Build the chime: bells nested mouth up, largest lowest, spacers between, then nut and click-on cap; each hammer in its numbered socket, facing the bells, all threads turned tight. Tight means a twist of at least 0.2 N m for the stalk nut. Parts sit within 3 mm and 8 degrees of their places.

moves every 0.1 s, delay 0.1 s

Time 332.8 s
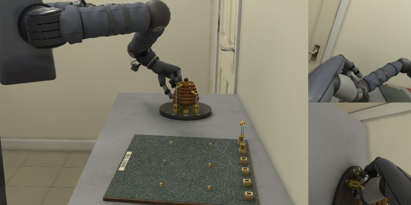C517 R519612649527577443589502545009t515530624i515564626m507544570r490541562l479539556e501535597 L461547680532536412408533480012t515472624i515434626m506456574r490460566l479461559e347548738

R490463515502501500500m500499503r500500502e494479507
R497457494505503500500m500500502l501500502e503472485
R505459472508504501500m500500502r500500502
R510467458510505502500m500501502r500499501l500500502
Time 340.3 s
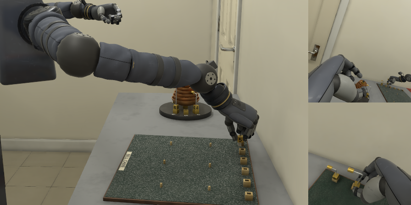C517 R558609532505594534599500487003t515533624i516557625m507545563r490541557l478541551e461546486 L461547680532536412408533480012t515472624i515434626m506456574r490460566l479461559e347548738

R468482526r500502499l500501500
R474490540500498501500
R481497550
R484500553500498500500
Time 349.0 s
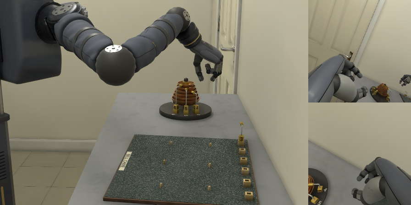C517 R542582593497596527600502505010t515529624i515564626m506544574r490541566l479539559e479556509 L425547704563536431422533447012t515472624i515434626m506456574r490460566l479461559e299547715

B500500512
R501500498 L502500499
hold
R500500499
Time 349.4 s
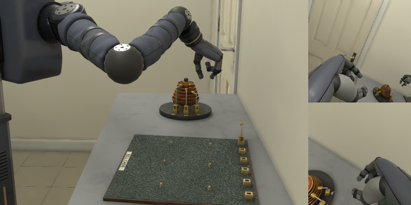C517 R543582598496596527600502508010t515529624i515564626m506544574r490541566l479539559e483556513 L422547705565536433424533444012t515472624i515434626m506456574r490460566l479461559e294548710

hold
hold
hold
hold
R502507490500501500500
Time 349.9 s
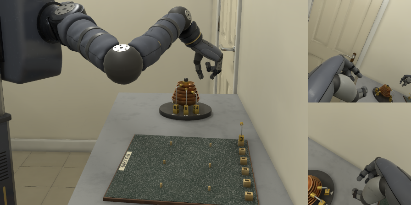C517 R543582598496596527600502508010t515529624i515564626m506544574r490541566l479539559e483556513 L422547705565536433424533444012t515472624i515434626m506456574r490460566l479461559e294548710

R503515480499502500500
R504524469499504500500
R505529461499505500500e469511488
R507530455498505499500e467511489
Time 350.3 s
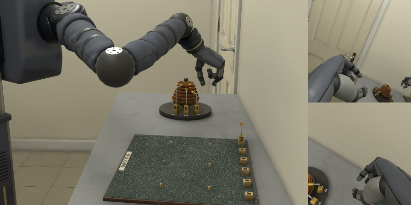C517 R544588590497597526600502505010t515529624i515564626m506544574r490541566l479539559e477558510 L422547705565536433424533444012t515472624i515434626m506456574r490460566l479461559e294548710

R507526454498505499500e468510491
R507520451498505500500e470507492
R508513449498506500500e473504493
R509504447498506499500e477501494
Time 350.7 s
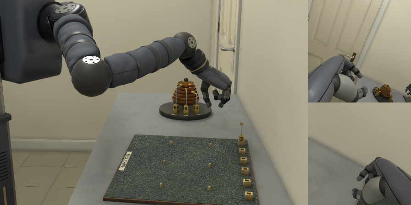C517 R547599570499597524600501498010t515529624i515564626m506544574r490541566l479539559e463562506 L422547705565536433424533444012t515472624i515434626m506456574r490460566l479461559e294548710

R511498449498506499500e484499496
R519501457498505500500e498498499
R528505468499504500500e512497502
R530509483e519499504
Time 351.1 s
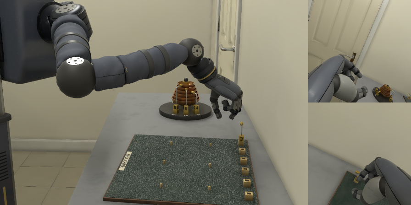C517 R553600549502598521599500489010t515529624i515564626m506544574r490540566l479539559e457562504 L421547704565536433424533444012t515472624i515434626m506456574r490460566l479461559e294548711

R525509495
R514505501
R504501501499501499500
hold
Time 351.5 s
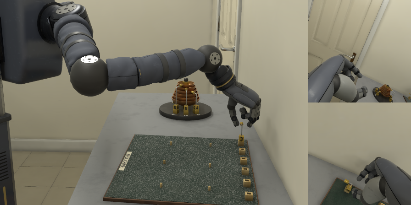C517 R563604545502598521599501488010t515529624i515564626m506544574r490541566l479539559e464562506 L422547705565536433424533444012t515472624i515434626m506456574r490460566l479461559e294548710

hold
R499508502
R499516504
R499520504
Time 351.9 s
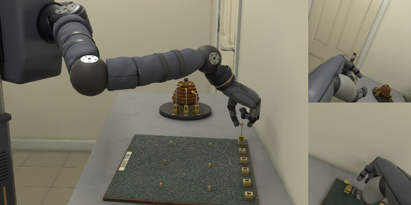C517 R563605545503598520599500487010t515529624i515564626m506544574r490541566l479539559e464562506 L422547705565536433424533444012t515472624i515434626m506456574r490460566l479461559e294548710

R499520504
R499517504e500506502
R500513503e500506502
hold
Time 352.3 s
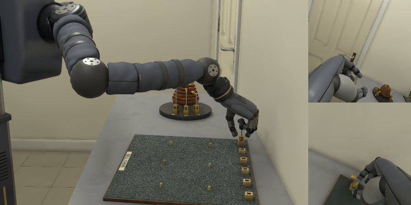C517 R563613547503598520599500487010t515529624i515564626m506544574r490541566l479539559e464564506 L422547704565536433424533444012t515472624i515434626m506456574r490460566l479461559e294548710

R500502500
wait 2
Rt500504500i501494500
hold
Rt500504500i501494500
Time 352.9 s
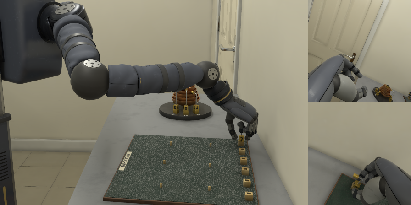C517 R563615548503598520599500487008t515530624i515563626m506544574r490541566l479539559e464564506 L422547705565536433424533444012t515472624i515434626m506456574r490460566l479461559e294548710

Rt500504500i500499499
Rt500499500i500498499
Rt500504499i501492498m500500499r500500499
Rt501510497i502487497m500500497r500500497l500501498
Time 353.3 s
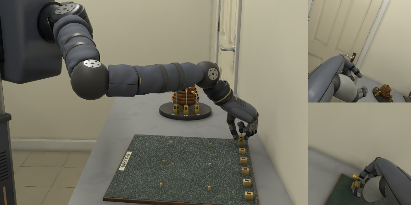C517 R563615547503598520599500487004t515533625i516560625m506544574r490541566l479539559e464564506 L422547705565536433424533444012t515472624i515434626m506456574r490460566l479461559e294548710

Rt501514496i502485495l501500497
Rt501514495m500500497r500500497l501501497
Rt501514495i503485494m500500497r500500497l501501498
Rm500500497r500500497l500500498
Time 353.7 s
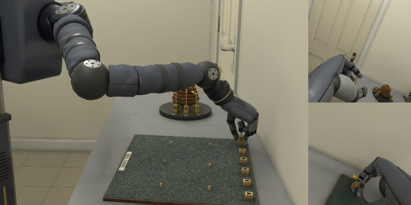C517 R563615547503598520599500487002t515534624i516558626m507544571r490540563l479539557e464564506 L422547704565536433424533444012t515472624i515434626m506456574r490460566l479461559e294548710

Rm500500497r500500497l500500498
Rm500500497l500500498
R500496500m500500497r500501497l500501498
R500491500
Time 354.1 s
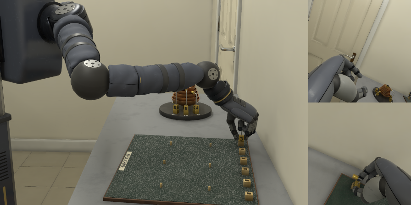C517 R563615547503598520599500487002t515534624i517558626m507544567r490540559l479540554e464564506 L422547704565536433424533444012t515472624i515434626m506456574r490460566l479461559e294548710

R496486501m500500497l500501498
R490483501t502514496r500501498
R482480504501499501500
R473476509502497501500e481499495
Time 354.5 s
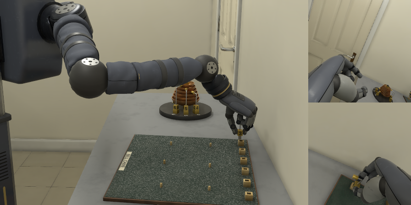C517 R561610548503598520599500487002t515534624i517558626m507544564r490542557l478541552e462563506 L422547705565536433424533444012t515472624i515434626m506456574r490460566l479461559e294548710

R472475521504493501500e483501496
R480478535506487501500e497499499
R490481545507483502500e512498502
R495483548508482502500e520499505
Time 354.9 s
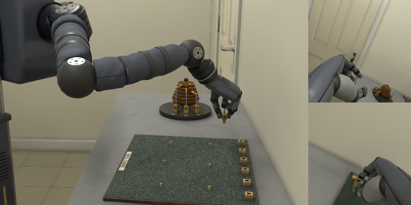C517 R551600556499597526600501497002t515534624i517557626m507544563r490542556l478541551e457562504 L421547704565536433424533444012t515472624i515434626m506456574r490460566l479461559e294548711

R496483549509482502500e523498506
R495482549509482502500e525498507
R494482548509482502500e526500509 L505502499498501501500
R494483548508483502500e528499511 L516507497493504504500
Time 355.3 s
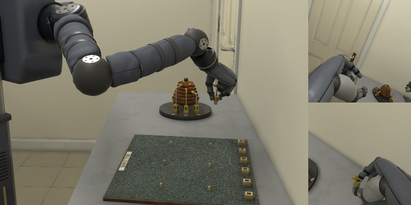C517 R548592578488593535597503524002t515534624i517557626m507544563r490542556l478541551e467562506 L422547704565536433424533444012t515472624i515434626m506456574r490460566l479461559e294548710

R492484548508483502500e527497511 L530513495488507506500
R489485548508483502500e526497512 L542518494484509509500
R486484547508483502500t503514495m500501499r499501500l500501500 L547521492481510511500
R482484546508483502500 L549522490480511511500
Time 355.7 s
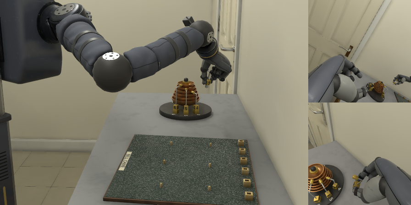C517 R543585598476588541588502548002t515534624i517557626m507544563r490542556l478541551e478561511 L433551702556529422417517447012t515472624i515434626m506456574r490460566l479461559e307554719

R478485544508484502500 L549523490480511511500
R475485543508485502500e520495512 L549523490480511511500
R473486542508486502500e519495512 L549523490480511511500
R472486542507486502500e521491514 L549523489480511511500
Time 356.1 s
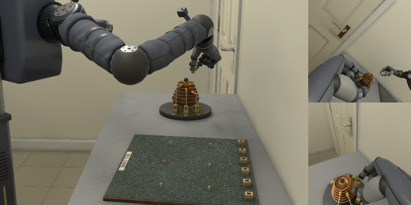C517 R533578617463582543574498568003t516534624i517557626m507545562r490543556l478542551e488557517 L453560698538510408408489461012t515472624i515434626m506456574r490460566l479461559e333564728

R472486541507486502500e522487516 L548523489480510512500e563525492
R472486541507486502500e523484517 L548523489480510512500e564530483
R471487541507486502500e524482520 L549523489480511511500e566529475
R471486541507486501500 L549523489480511511500e568521469
